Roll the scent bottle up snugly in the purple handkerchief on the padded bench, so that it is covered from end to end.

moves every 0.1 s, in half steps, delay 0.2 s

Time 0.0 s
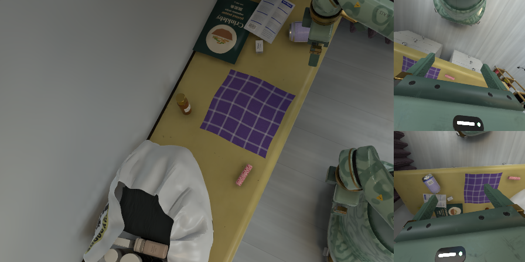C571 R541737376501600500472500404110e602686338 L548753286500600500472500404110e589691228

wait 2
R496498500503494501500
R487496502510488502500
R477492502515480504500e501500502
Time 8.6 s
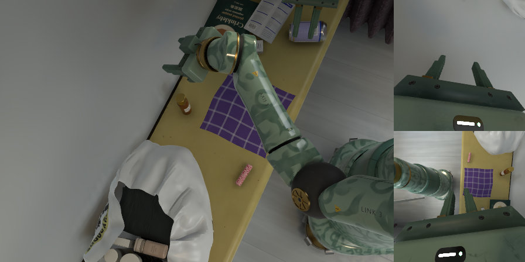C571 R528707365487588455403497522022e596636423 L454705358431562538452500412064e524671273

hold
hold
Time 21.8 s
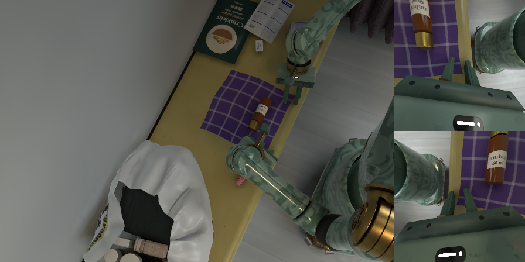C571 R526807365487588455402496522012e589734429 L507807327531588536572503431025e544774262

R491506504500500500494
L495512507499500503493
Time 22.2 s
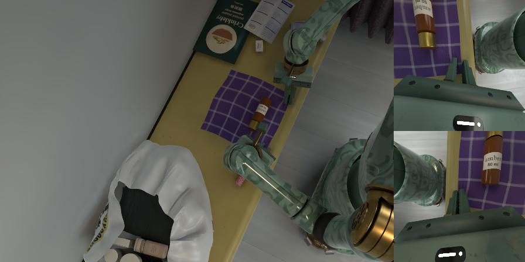C571 R525807365486588454403496522004e589734429 L506807328531588536572503430003e543773264

L502512499
hold
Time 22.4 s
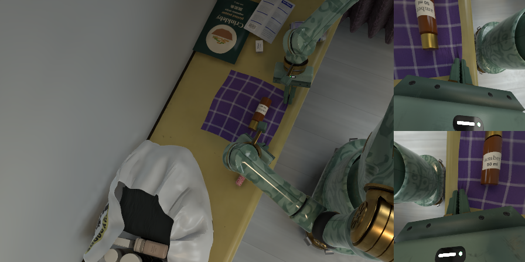C571 R525807365486588454403496522004e589734429 L505807328530588536572504431001e543774264

L502512499497500499500
hold
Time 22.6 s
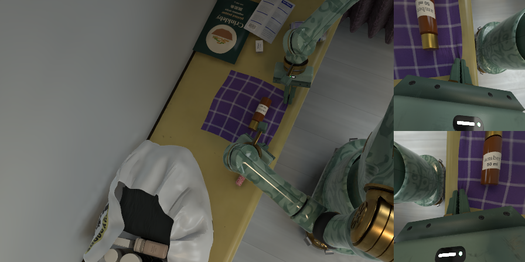C571 R525807365486588454403496522004e589734429 L505807328530588537572504431001e543774263

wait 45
R492488506 L495496503
R483472511 L487478506
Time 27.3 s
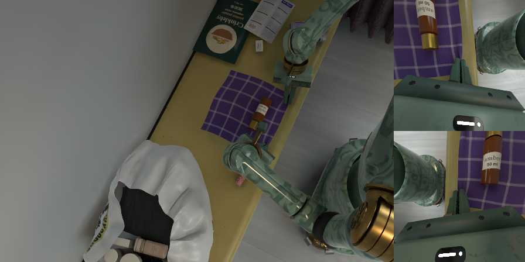C571 R525807365486588454403496522004e589734429 L505807328530588536572504431001e543774264

R477462513500500500495 L478462510
R475460517 L475458512
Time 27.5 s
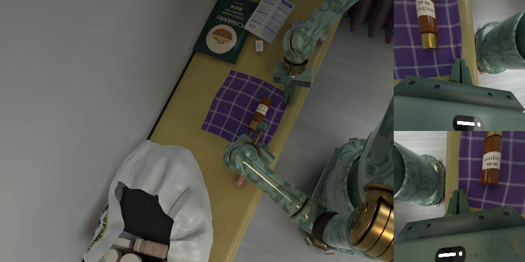C571 R524805366486588455403496522002e588733429 L505807329530588536572503431001e541773264

R468466520 L468464516
R459474522 L459472520
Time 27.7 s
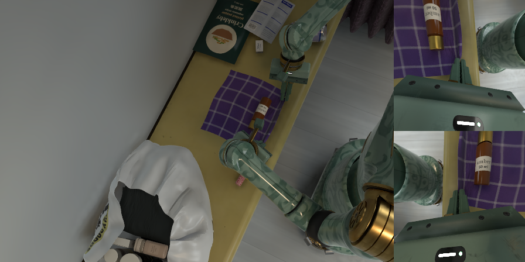C571 R521801368486588455403496522001e587731430 L502802330530588536572504431001e537772265

R456484524 L453482523e446480513
R455494526 L452492525
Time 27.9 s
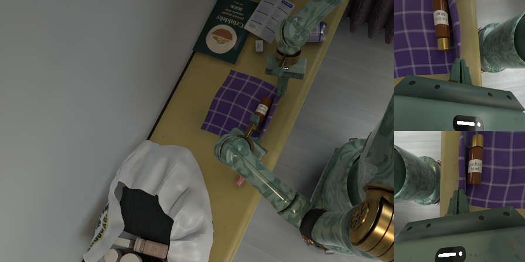C571 R517798370486588455403496522001e584729430 L498799332530588536572503430001e531771267

R457504525 L455502522
R459512522 L457510521
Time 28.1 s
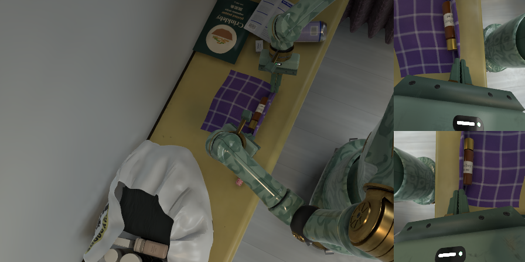C571 R512796373487588454403497522001e581728429 L493797335531588535572503430001e526768269

R465520519 L462518518
R472526516 L469524515
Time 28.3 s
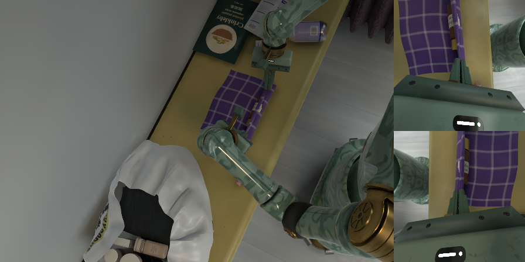C571 R507797375487588454403497522001e578729427 L488798337531588536572503430001e523766272

R481528511 L480530510
R490528507503500501515 L489530505499500503514
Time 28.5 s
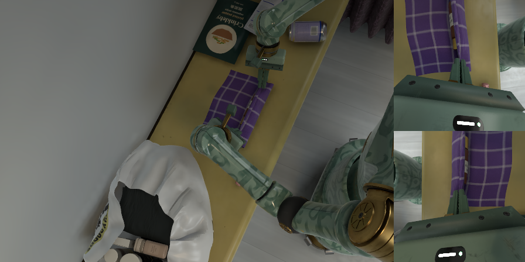C571 R504799377487588454402497522001e576731425 L484800339531588536572503430001e521765274

R494518505 L493520503
R495504503 L495506503
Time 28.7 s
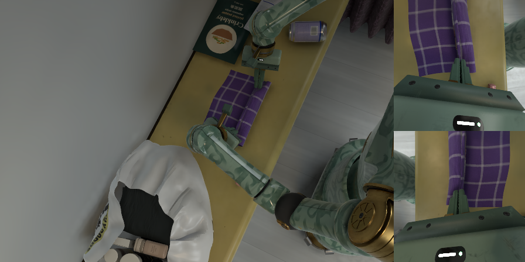C571 R502803378487588454402497522003e575732423 L482803340531588536572503430001e520764275

R496498502 L496500502
R498494501 L500494500
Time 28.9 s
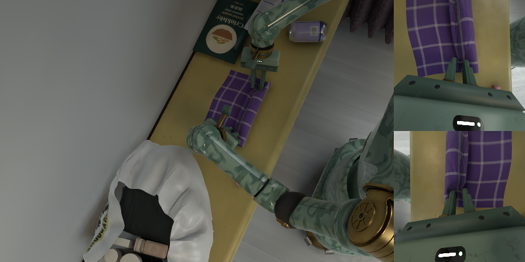C571 R501804379487588455402497522016e574732423 L481805341530589535572503430015e520764276

R503472501 L501470497
R504448500498502501495 L503448496502498499497
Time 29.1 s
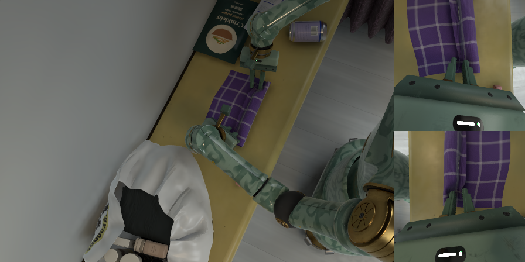C571 R501804379487588455402496522016e574732423 L481805341530589535572503430015e520764276

R506452484492512502496 L520454515506488495500e513504505
R503472465485522501500 L542472535510476489500e535514512
